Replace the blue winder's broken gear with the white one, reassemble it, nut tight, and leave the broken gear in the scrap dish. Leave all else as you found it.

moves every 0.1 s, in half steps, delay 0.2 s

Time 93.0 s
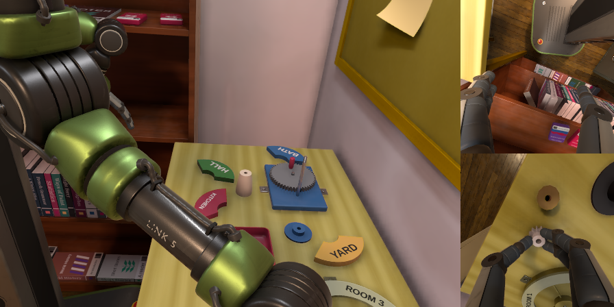C532 R529627285500600500432500574011t500486645i512513647m488514646e449540341 L419607451509600503405510470126t500575645i512426647m488426647e355517430

R500446508i500494498m500494498
R503418528
R506398552
R511396580
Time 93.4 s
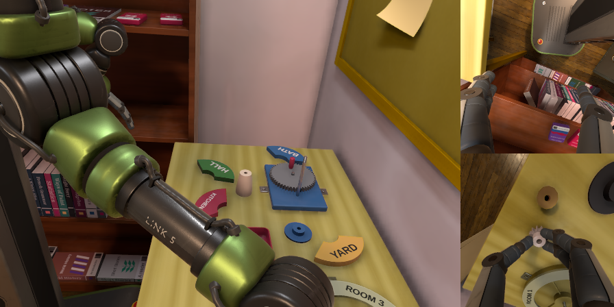C532 R529624286500600500432500574010t500486645i512513646m488514646e448540342 L419607451509600503405510470126t500575645i512426647m488426647e355517430

R514404603t500508497m500493498
R515420619t500509497i500493498m500492498
R519432629t500510496i500492497m500491497
R519446635502496502500
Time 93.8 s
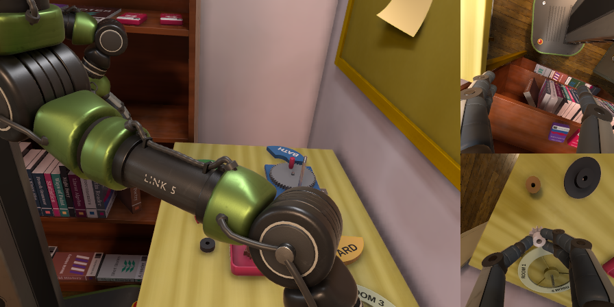C532 R530608296500600499432501574010t500486645i512513646m488514646e441540346 L419607451509600503405510470126t500575645i512426647m488426647e354517431

R521454639502490502500
R521462641502482502500
R520468643502478500500
R520472645502476500500
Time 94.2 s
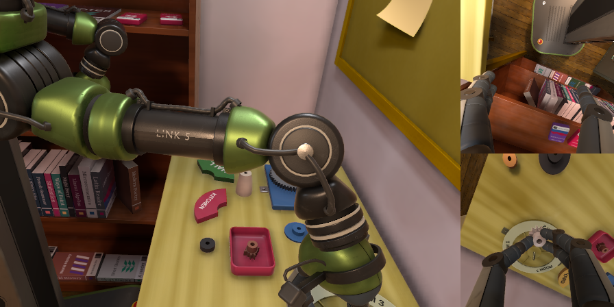C532 R534599317500600499431500572009t500487645i512513646m488514647e437539345 L419607451509600503405510470126t500575645i512426647m488426647e355517431

R520476645502476500500
R522480647502476500500
R522484647502476500500
R522486649502476500500
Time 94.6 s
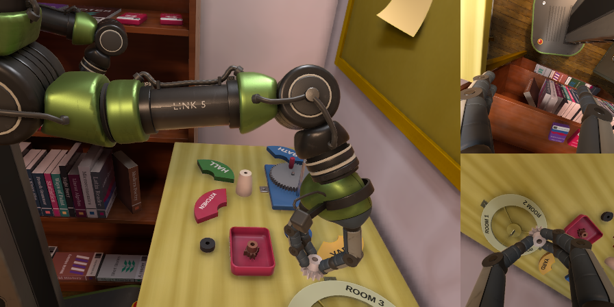C532 R537594340500600499423500563009t500487645i512513646m488514647e438539343 L419607451509600503405510470126t500575645i512426647m488426647e355517431

R520488649502478500500
R520488649502480500500
R520492649502480500500
R520492649502480500500
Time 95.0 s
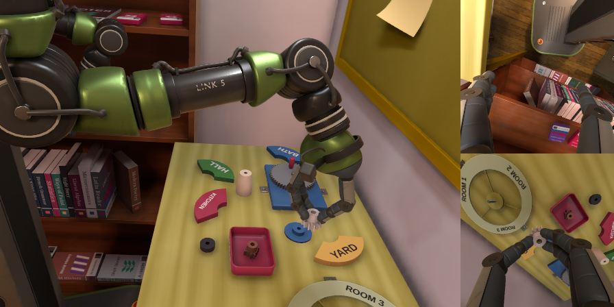C532 R541591363500600499415500553009t500487645i512513646m488514647e445540343 L419607451509600503405510470126t500575645i512426647m488426647e354517431

R520494647500482500500
R520494647500482500500
R520496649502482500500
R520498647502482500500
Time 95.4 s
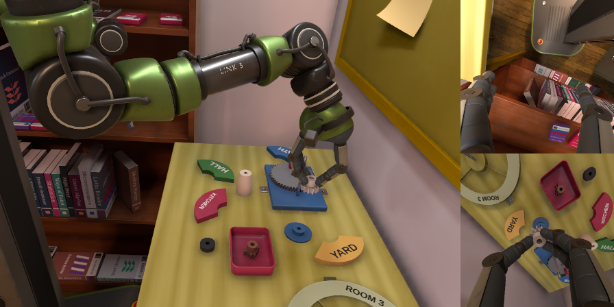C532 R544590387500600499410500544009t500487645i512513646m488514647e455539349 L419607451509600503405510470126t500575645i512426647m488426647e354517431

R521500641502484500500
R515510617502488500500
R511518586502492500500
R506516552
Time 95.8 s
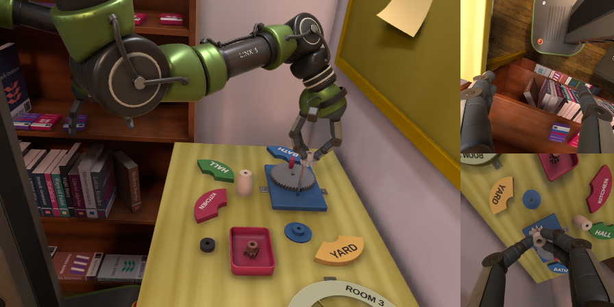C532 R548590410500600499406500535009t500487645i512513646m488514647e466536361 L419607451509600503405510470126t500575645i512426647m488426647e354517431

hold
R500504508
hold
hold
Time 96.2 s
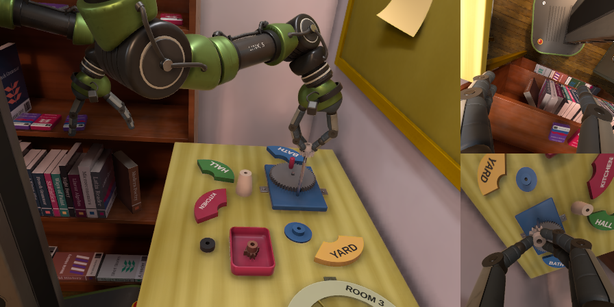C532 R549593422500600500405500532009t500487645i512513646m488514647e470533367 L419607451509600503405510470126t500575645i512426647m488426647e354517431

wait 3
R498498498
hold
R498498496
hold
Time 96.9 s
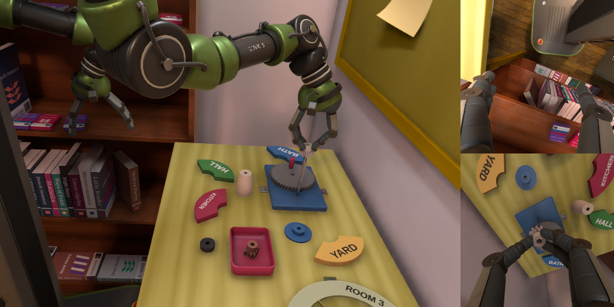C532 R549593422500600500405500531009t500487645i512513646m488514647e471533367 L419607451509600503405510470126t500575645i512426647m488426647e355517430

R498498498t500509497m500490496
hold
hold
hold
R498502498
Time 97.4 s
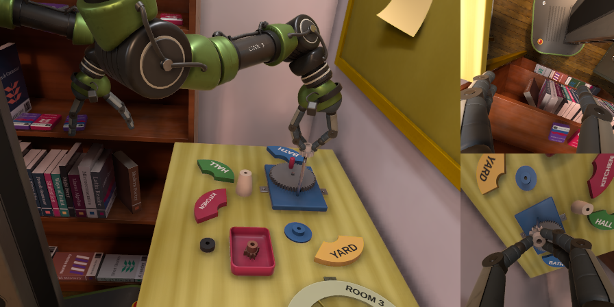C532 R549593422500600500405500531009t500487645i512513646m488514646e470533367 L419607451509600503405510470126t500575645i512426647m488426647e355517430

R500504498
R500508498
R500508498
R498510498
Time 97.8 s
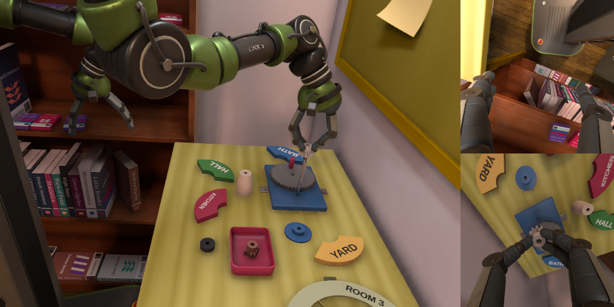C532 R549593422500600500405500531009t500487645i512513646m488514646e470533367 L419607451509600503405510470126t500575645i512426647m488426647e355517430

R498510498
R498512498
R498512498
R498512500
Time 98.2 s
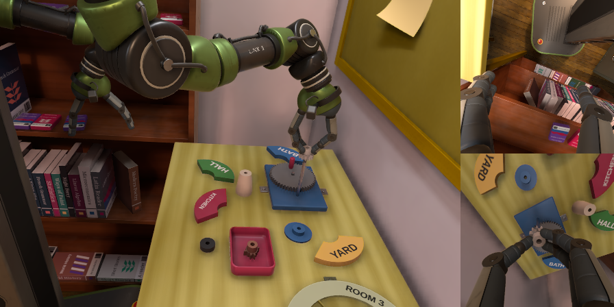C532 R549595422500600500405500532009t500487645i512513646m488514646e470533367 L419607451509600503405510470126t500575645i512426647m488426647e355517430

R498512500
R498512500
R498512498
R498514498
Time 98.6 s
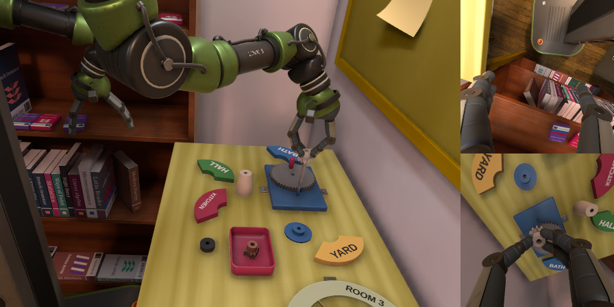C532 R549597422500600500405500531009t500487645i512513646m488514646e471533368 L419607451509600503405510470126t500575645i512426647m488426647e354517430

hold
R500506498
hold
hold
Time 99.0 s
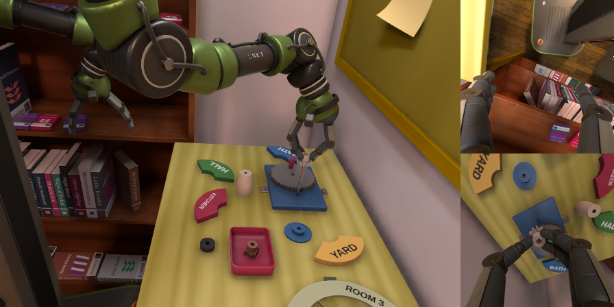C532 R549599422500600500405500532009t500487645i512513646m488514646e471533368 L419607451509600503405510470126t500575645i512426647m488426647e355517430

hold
R498516498
R498536498
R498562498
R498580500
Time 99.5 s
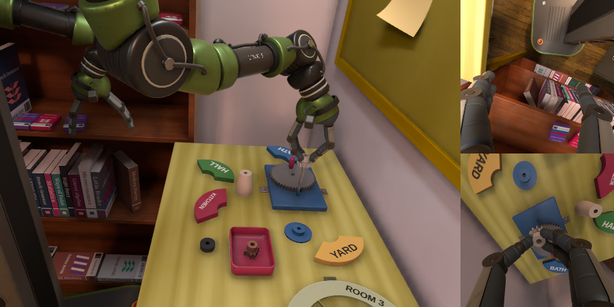C532 R549601422500600500405500531009t500487645i512513646m488514646e471533368 L419607451509600503405510470126t500575645i512426647m488426647e355517430

R498584500
R498576500
R498560498500498500500
R496546498500500500500
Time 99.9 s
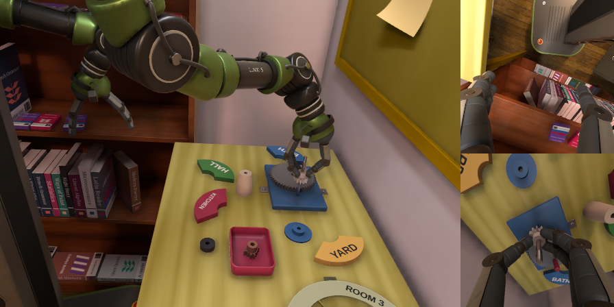C532 R549613422500600500405500531009t500486645i512513646m488514646e473532370 L419607451509600503405510470126t500575645i512426647m488426647e354517430

R498528498500508500500
R498514498500518500500
R498506500500530498500
R498502500500540498500
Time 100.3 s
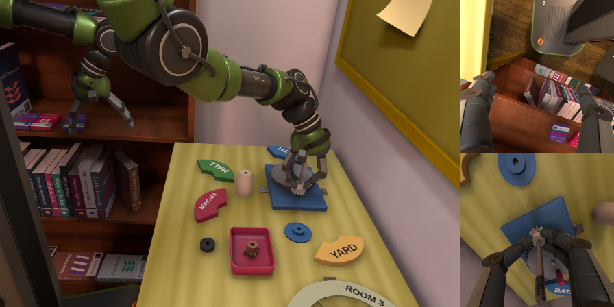C532 R549620421499600500406500533009t500486645i512513646m488514646e476530372 L419607451509600503405510470126t500575645i512426647m488426647e354517430

R498502498500544500500
R498502498500546500500
R500500500500542500500
R500500500500534500500
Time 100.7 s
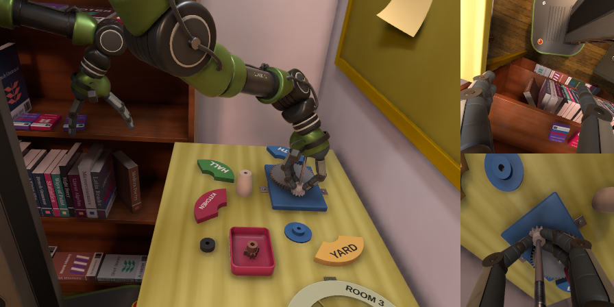C532 R549621421500600500415500552009t500486645i512513646m488513646e478528376 L419607451509600503405510470126t500575645i512426647m488426647e355517430

R500508500500522500500
R498514498
R498514498
hold
